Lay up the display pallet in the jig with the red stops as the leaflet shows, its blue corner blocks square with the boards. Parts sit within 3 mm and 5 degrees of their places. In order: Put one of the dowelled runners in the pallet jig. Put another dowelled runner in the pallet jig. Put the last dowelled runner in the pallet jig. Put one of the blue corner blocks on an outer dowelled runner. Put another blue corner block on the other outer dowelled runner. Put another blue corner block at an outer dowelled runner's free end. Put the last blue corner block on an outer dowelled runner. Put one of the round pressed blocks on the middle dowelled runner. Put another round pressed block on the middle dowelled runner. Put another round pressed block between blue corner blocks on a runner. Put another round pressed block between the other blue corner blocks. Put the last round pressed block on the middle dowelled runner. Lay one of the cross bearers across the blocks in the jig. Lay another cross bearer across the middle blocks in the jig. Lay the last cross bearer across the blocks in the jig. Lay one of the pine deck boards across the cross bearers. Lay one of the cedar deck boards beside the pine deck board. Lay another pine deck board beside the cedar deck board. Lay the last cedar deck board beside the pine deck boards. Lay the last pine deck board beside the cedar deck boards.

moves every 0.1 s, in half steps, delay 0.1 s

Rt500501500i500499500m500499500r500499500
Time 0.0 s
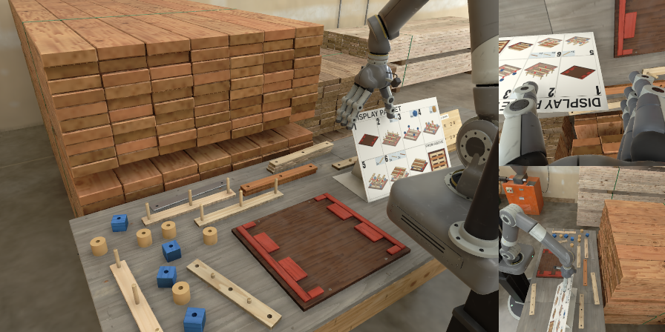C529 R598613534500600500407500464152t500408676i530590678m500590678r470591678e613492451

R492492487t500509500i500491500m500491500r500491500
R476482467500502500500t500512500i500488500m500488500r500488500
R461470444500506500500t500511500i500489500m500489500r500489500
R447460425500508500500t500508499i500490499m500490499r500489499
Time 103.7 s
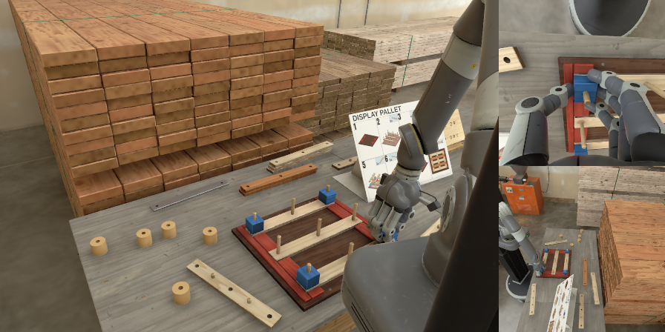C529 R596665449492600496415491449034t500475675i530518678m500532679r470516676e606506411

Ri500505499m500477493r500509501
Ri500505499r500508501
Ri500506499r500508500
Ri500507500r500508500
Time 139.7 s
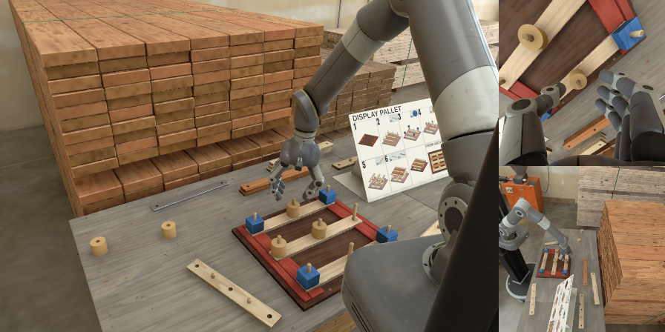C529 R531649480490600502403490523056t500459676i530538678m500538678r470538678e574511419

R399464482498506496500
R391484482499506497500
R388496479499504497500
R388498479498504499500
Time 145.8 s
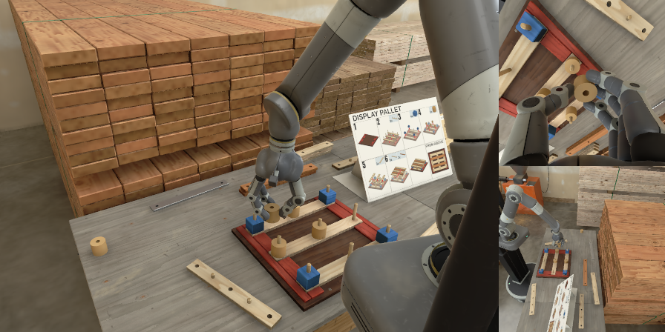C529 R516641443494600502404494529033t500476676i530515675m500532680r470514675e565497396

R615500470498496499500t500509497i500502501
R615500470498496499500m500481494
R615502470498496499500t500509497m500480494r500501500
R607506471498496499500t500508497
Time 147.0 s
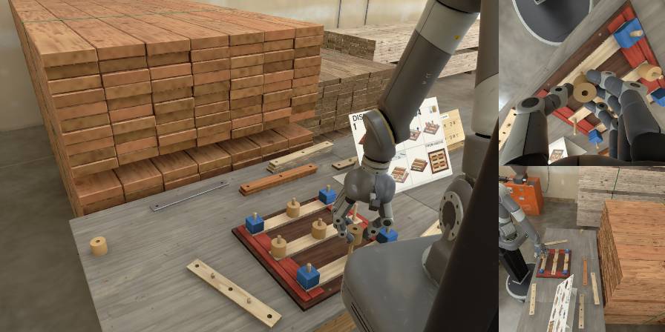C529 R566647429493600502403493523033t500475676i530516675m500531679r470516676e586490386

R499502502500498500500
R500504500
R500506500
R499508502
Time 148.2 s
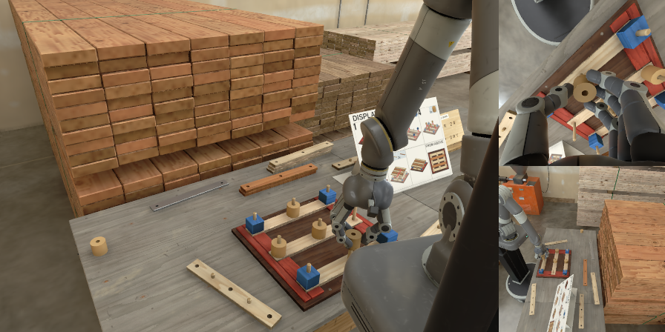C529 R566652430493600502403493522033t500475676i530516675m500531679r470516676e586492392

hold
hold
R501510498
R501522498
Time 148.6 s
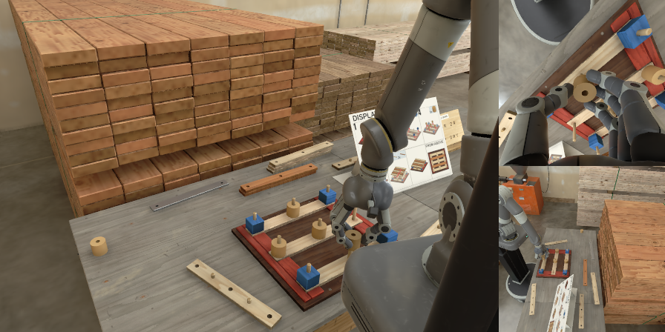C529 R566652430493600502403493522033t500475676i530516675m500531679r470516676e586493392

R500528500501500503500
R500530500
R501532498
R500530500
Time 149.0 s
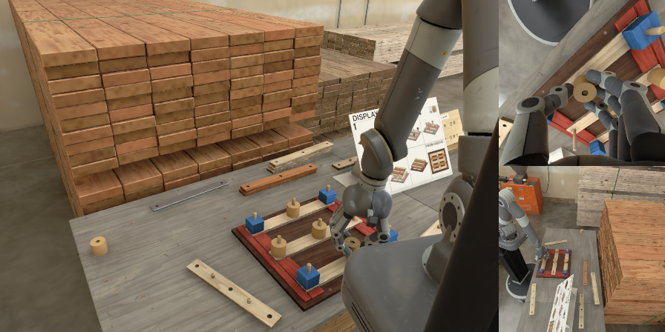C529 R566659429492600502403491522033t500475676i530516675m500531679r470516676e586496399

R500524500
R503516499t500511497m500479494
R503510499
R500508500
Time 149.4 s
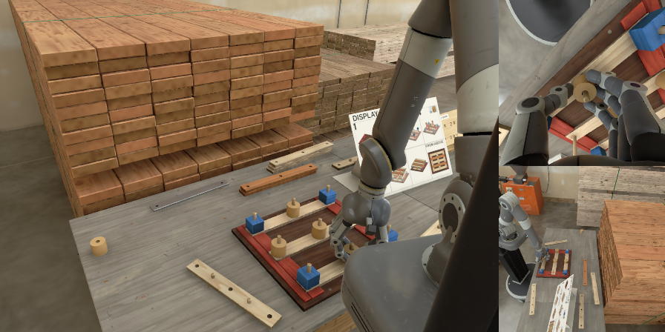C529 R566664429492600502403491522033t500475676i530516675m500531679r470516676e585500405

hold
hold
hold
Rt500509498m500485496
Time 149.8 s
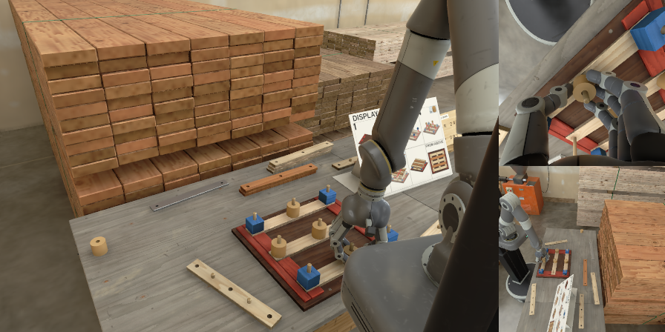C529 R566665429492600502403491522033t500474676i530516675m500531679r470516676e585500406

Rt500503499m500495499
Rt500499500i500501500m500501500r500501500
Rt500498500i500502500m500502500r500502500
Rt500497500i500504500m500503500r500504500
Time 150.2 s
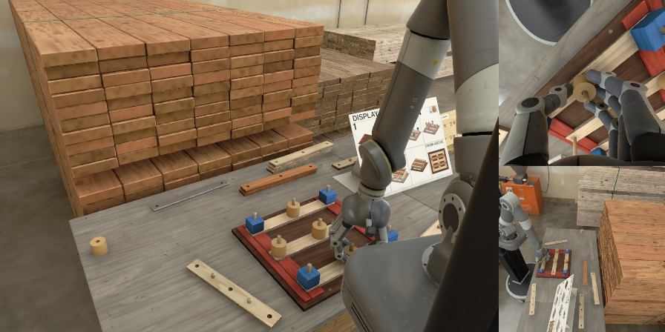C529 R566665429492600502403491522037t500473676i530516675m500533679r470516676e585500406

Rt500496499i500505500m500504499r500505500
Rt500488500i500516502m500510499r500517502
Rt500488500i500518502m500508499r500518502
Ri500516502m500504500r500516502
Rm500498500
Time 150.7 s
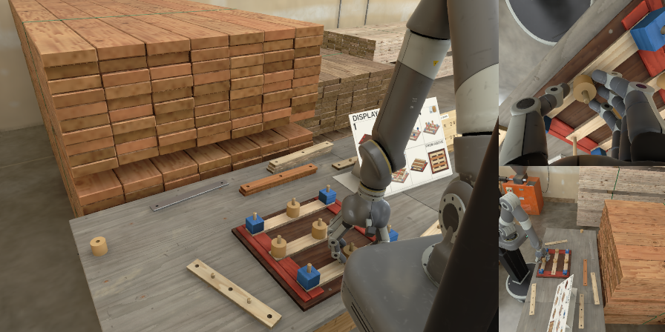C529 R566665429492600502403491522053t500464676i530529677m500540679r470529677e585500406

hold
Rr500502500
R500496500
R500472500
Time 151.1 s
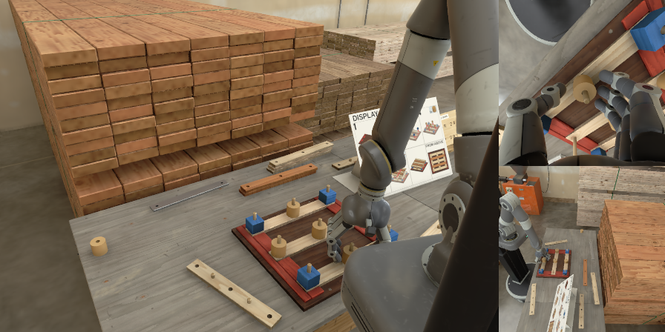C529 R566665429492600502403491522056t500460676i530537678m500539679r470538678e585500406

R498444499
R489420498
R473410496499502502500
R434438494
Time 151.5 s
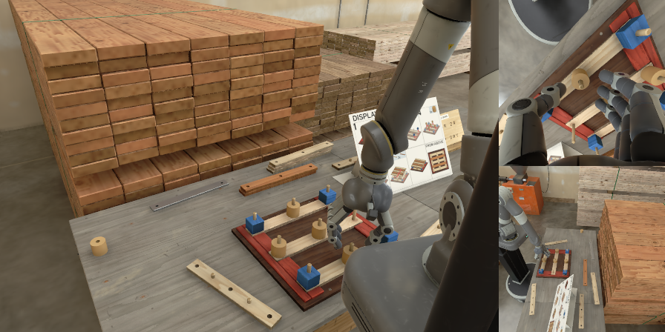C529 R565651429492600503403491523056t500459676i530538678m500539679r470538678e586493393

R397474491498502499500
R381496489498502499500
R380500488498504499500
R383500488
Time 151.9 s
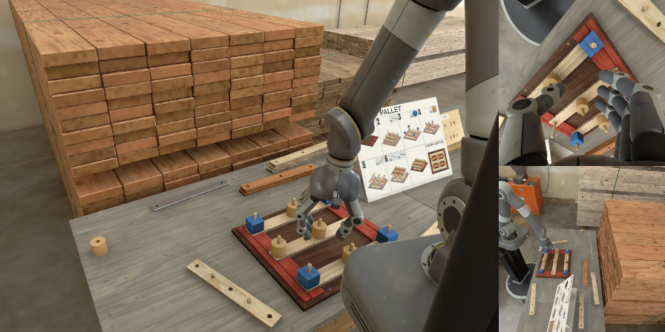C529 R542645427493600502403492525056t500459676i530538678m500539679r470538678e579490385

R381500487499502502500
R380500488499504502500
R383500488
R383500488500502500500
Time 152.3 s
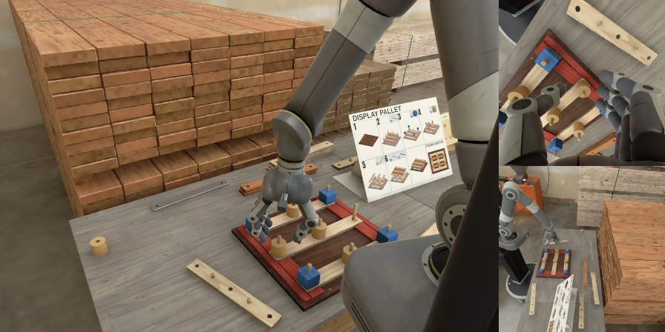C529 R516645424493600501404493527056t500459676i530538678m500539679r470538678e566493389

R383500488
R381500487502504501500
R383500488
R383500488500502500500
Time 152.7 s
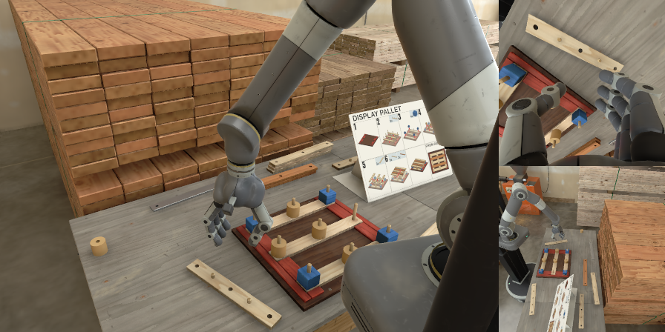C529 R489645422494600502405494530056t500459676i530538678m500539679r470538678e551499391

R383500488500502500500
R383500488499504502500
R383498488
R383498488502502501500
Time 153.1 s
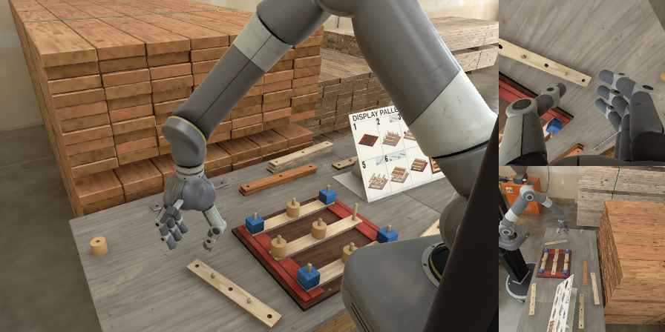C529 R463645419495600501405495532056t500459676i530538678m500539679r470538678e536508392

R384500489502504501500
R383500488
R383500488500502500500
R387500488500502500500
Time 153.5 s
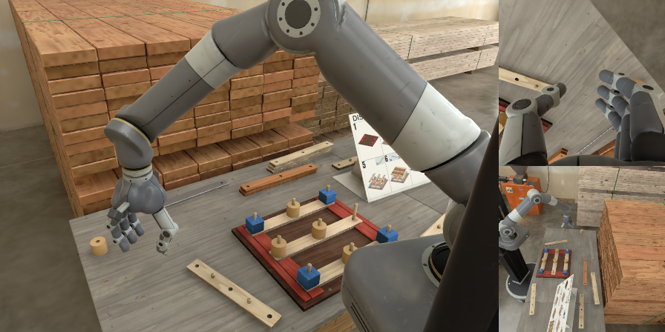C529 R436645416496600501406496534056t500459676i530538678m500539679r470538678e521520392

R391500489502502501500
R400500490501504503500
R412500491
R428500495501502503500
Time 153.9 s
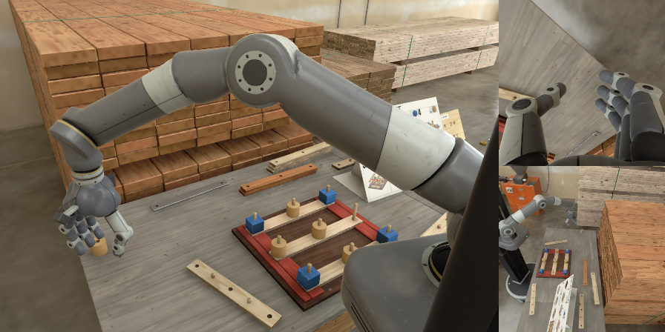C529 R413645413497600501407497537056t500459676i530538678m500539679r470538678e506539389

R445500496
R468498497
hold
R499498502
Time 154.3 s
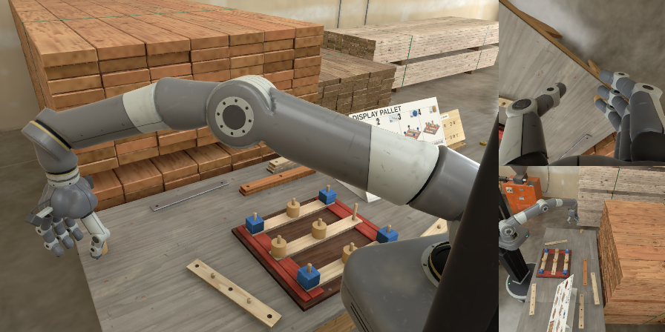C529 R403645412496600501407496537056t500459676i530538678m500539679r470538678e498554386

R499500502500500500500
R500500500
hold
hold
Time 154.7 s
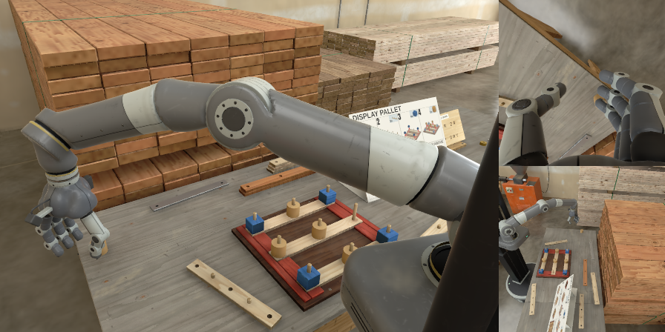C529 R403645413497600501407496537056t500459676i530538678m500539679r470538678e498555386

B507500500
B520500500
B535500500
B546500500
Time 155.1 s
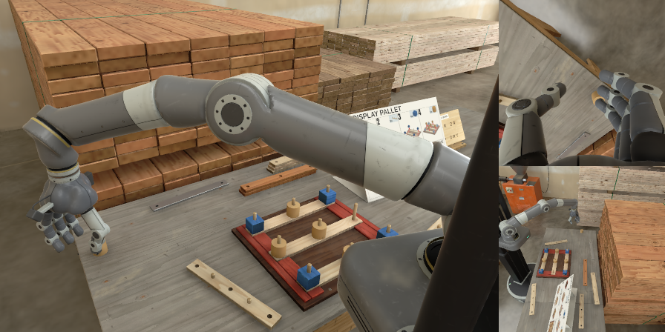C529 R402645418496600502407496537056t500459676i530538678m500539679r470538678e497554389

B551500500
B549500500
B541500500
B529500500
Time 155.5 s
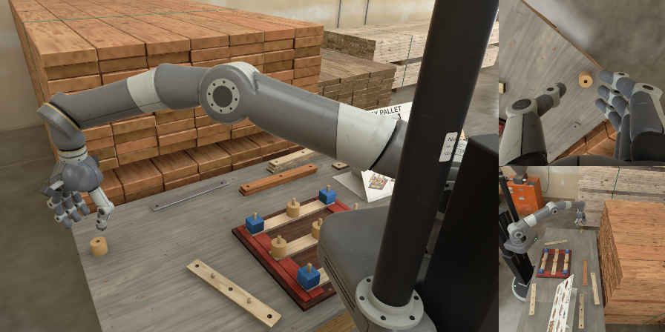C529 R397645440496600501407496537056t500459676i530538678m500539679r470538678e493554410

R501498496 B513500500
hold
hold
hold
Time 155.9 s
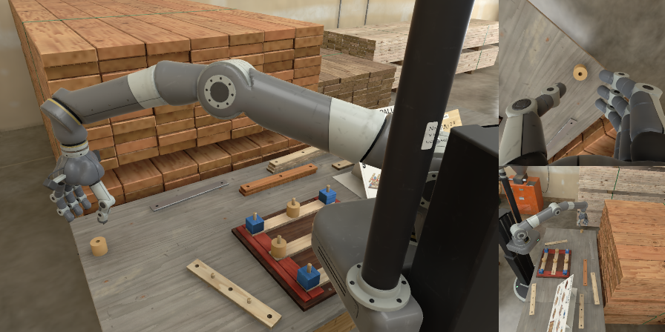C529 R395645445497600501407496537056t500459676i530538678m500539679r470538678e491555418

hold
hold
hold
hold
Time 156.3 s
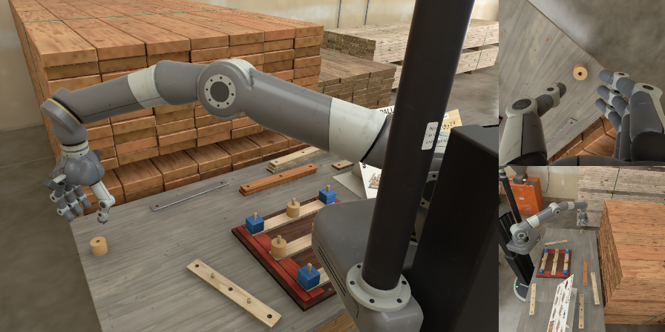C529 R395645444496600501407496537056t500459676i530538678m500539679r470538678e491555418

hold
R501516503
R501532503
R499544504
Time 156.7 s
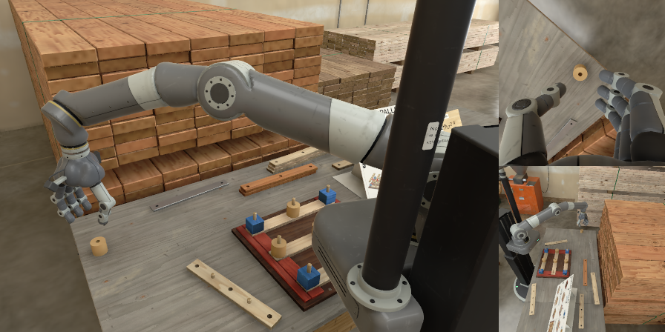C529 R396647445497600501407496537056t500459676i530538678m500539679r470538678e491555418

R499544504
R499538504
R498530503
R499516502
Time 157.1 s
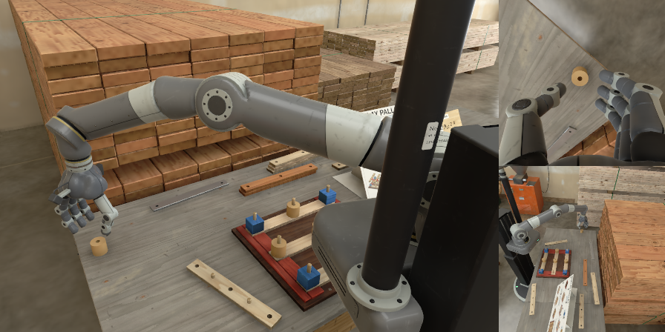C529 R395656446497600501407497537056t500459676i530538678m500539679r470538678e489561418

hold
hold
hold
R503520499
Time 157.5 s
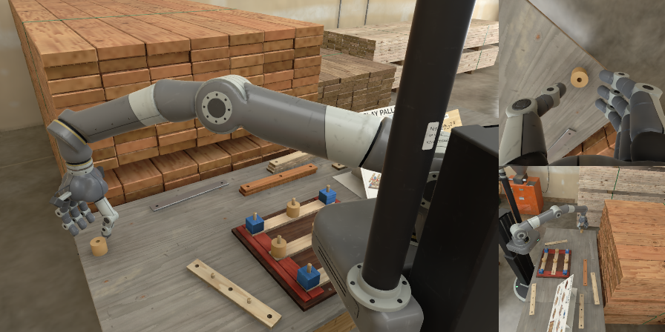C529 R395658446496600501407496537056t500459676i530538678m500539679r470538678e489562418

R505538496
R503548495
R501544498
R501538498
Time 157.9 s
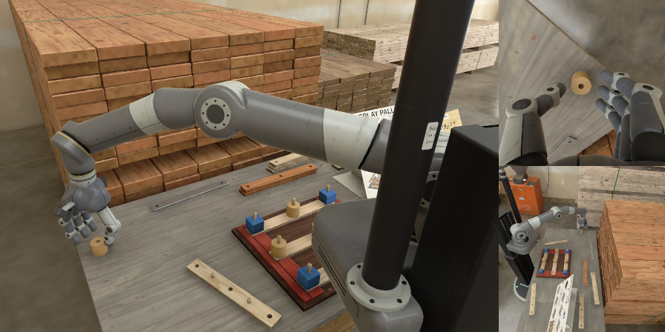C529 R396665445497600501407496537056t500459676i530538678m500539679r470538678e489565419

R500528500
R500514500
hold
hold
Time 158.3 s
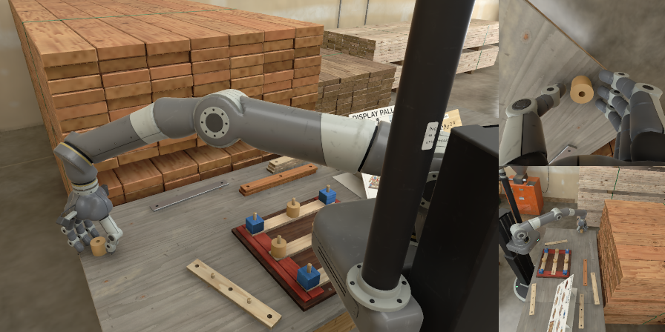C529 R396671445497600501407496537056t500459676i530538678m500539679r470538678e488570419

hold
Rt500505500i500497501m500495500r500496500
Rt500513500i500489501m500487500r500488500
Ri500488500r500488500
Rt500513500i500487500m500487500r500488500
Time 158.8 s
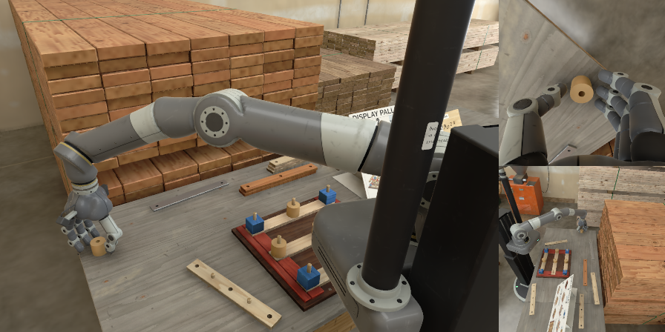C529 R396671445496600501407496537048t500463676i530535678m500534679r470535678e488569419

Rt500503499i500498499m500498499r500499500
Rt500509497i500497499m500494498r500498499
Rt500516494i500495498m500490496r500495498
Rt500519492i500492497m500487496r500492497
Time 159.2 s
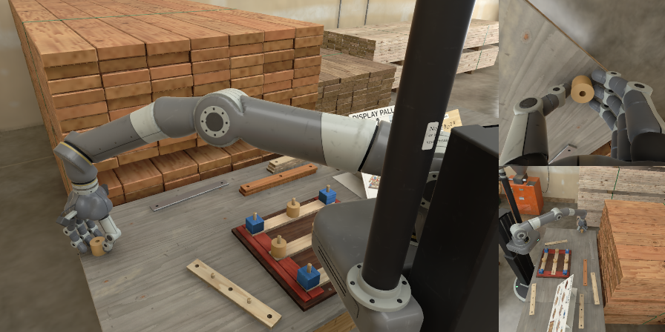C529 R396671445496600501407496537036t500470677i530525678m500529679r470526678e488569419

R500496500t500517494m500486496
R500480500t500516495i500494499m500481495r500494499
R502458501t500514496m500479495
R506430502m500477494
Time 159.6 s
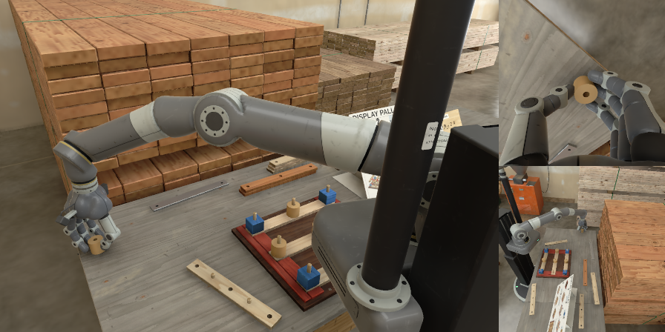C529 R396669445496600501407496537033t500477674i530518675m500533679r470519675e488568419

R513412502t500514495i500498499m500476493r500498499
R533406505
R553412507
R574434512500498500500
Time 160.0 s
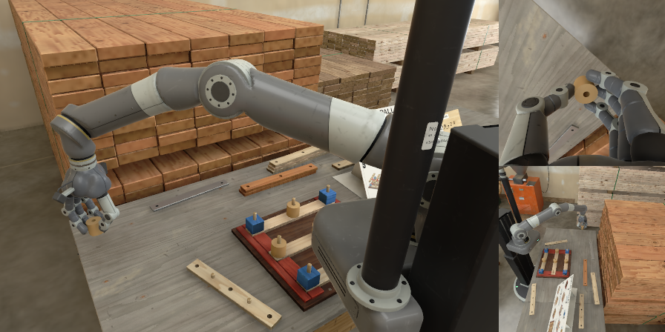C529 R399652446496600502407496537033t500477674i530515675m500533679r470516675e492552419

R590460513
R601478515499498497500
R607490517499496497500
R612498516
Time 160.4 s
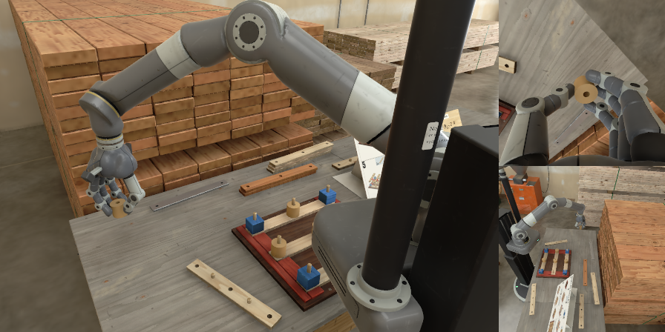C529 R415642448495600502407495536033t500477674i530514674m500533679r470515675e506528422

R616498518498498499500
R616498518498498499500
R614500517498498499500
R612500516498496499500
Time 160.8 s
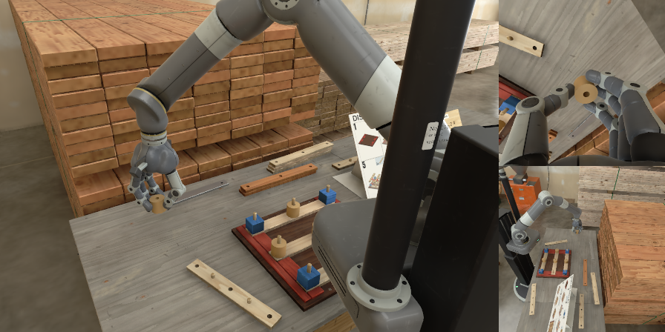C529 R443641452495600502406495534033t500477674i530514674m500533679r470515675e521513424

R613498519
R613498519501498498500t500514496m500475493r500499501
R614500517501498498500
R614500517498498499500
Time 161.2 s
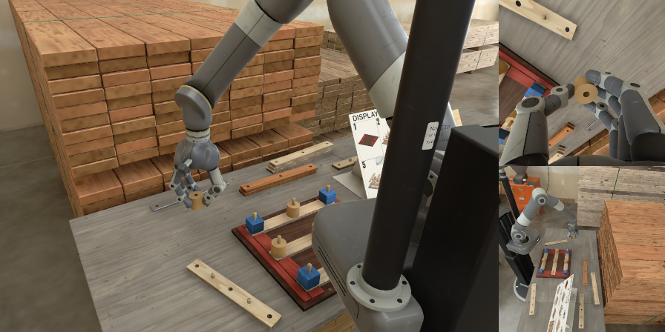C529 R466641456494600502405494532033t500477674i530514674m500533679r470515675e536503424

R613500519498496499500
R613500519t500513496i500500501m500477494
R612498516501498498500t500512496m500479494r500501500
R612498516500498500500t500511496i500501501
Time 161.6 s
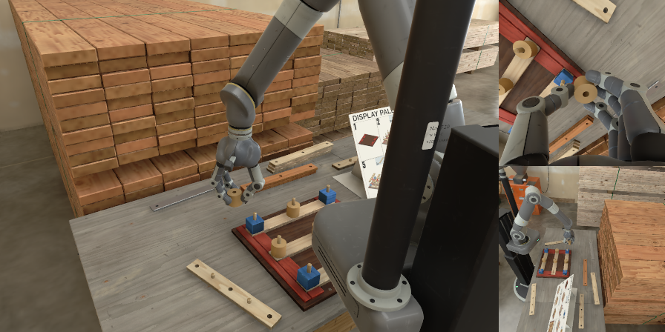C529 R491641460494600502405494529033t500476675i530514674m500532679r470515675e550496423

R614500517498496499500t500510497m500480495
R613500519r500502500
R613500519501498498500t500509497i500501500m500479494
R612498516501498498500i500502501
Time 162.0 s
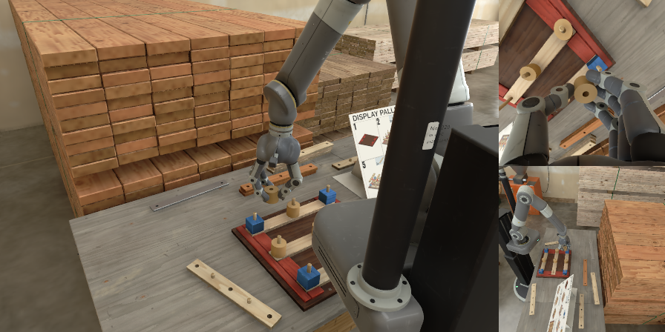C529 R520641464494600501404494527033t500476676i530515675m500532680r470516675e563492420

R612498516500498500500m500479494
R613500519500496500500m500479494
R613500519
R612500516499498497500
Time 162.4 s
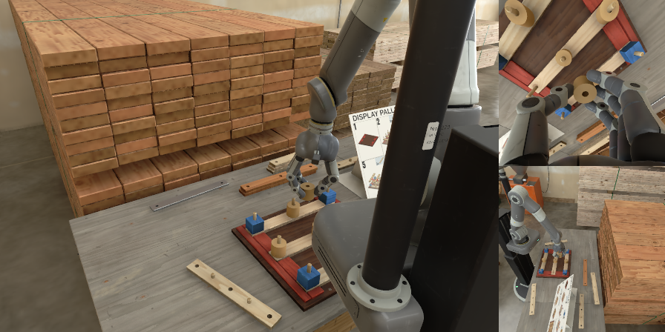C529 R542641468493600502404493525033t500475676i530517676m500531679r470517676e574490417

R612502516498498499500
R602508517500498500500
R589514515501498498500
R566522509499498497500
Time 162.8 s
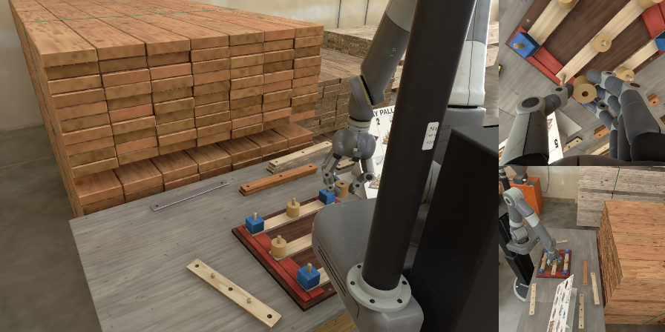C529 R570641472492600501403492523033t500475676i530517676m500531679r470517676e582490417

R542528507
R521522505
R508510503
hold
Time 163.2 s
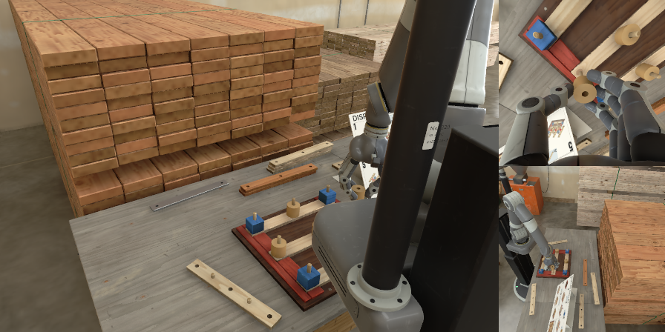C529 R580647474493600501403493522033t500475676i530517676m500531679r470517676e587492423

R500498500
hold
R500502500
R498508499
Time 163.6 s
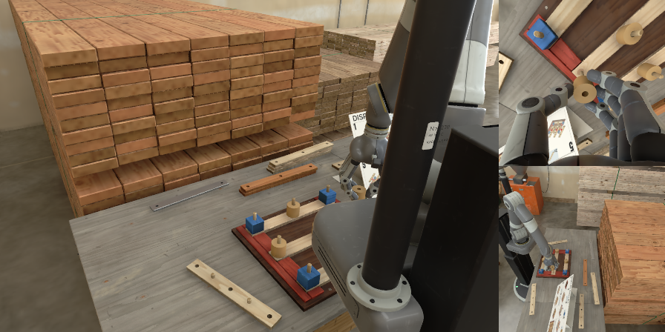C529 R580647474493600501403493522033t500475676i530517676m500531679r470517676e587493423

R499510497502500501500
R499510497i500499499m500478493
R499510497
R498510499
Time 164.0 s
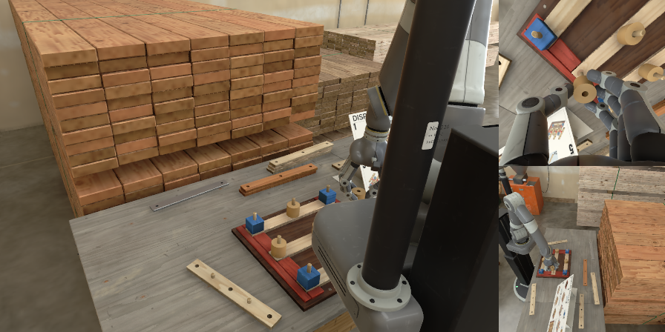C529 R580649473493600502403493522033t500475676i530517676m500531679r470517676e588493424

R498510499
R500508500t500512496r500499500
R500508500t500513496
R500510500
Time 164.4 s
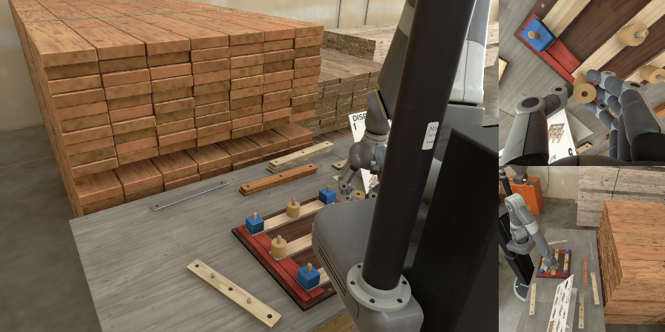C529 R580651473493600502403493522033t500475676i530516675m500531679r470517676e588494427

hold
R500502500
hold
hold
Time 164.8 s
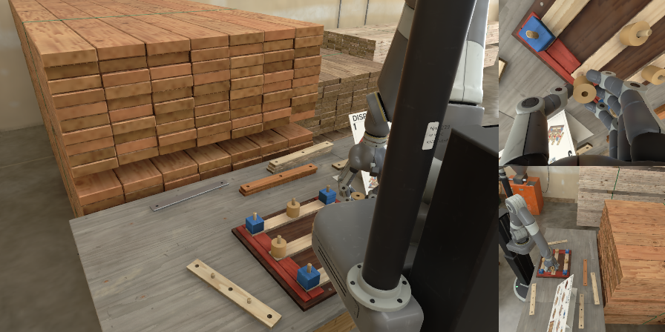C529 R580652473493600502403493522033t500475676i530516675m500531679r470516675e588495428

R500510500
R500522500
R500530500
R500532500
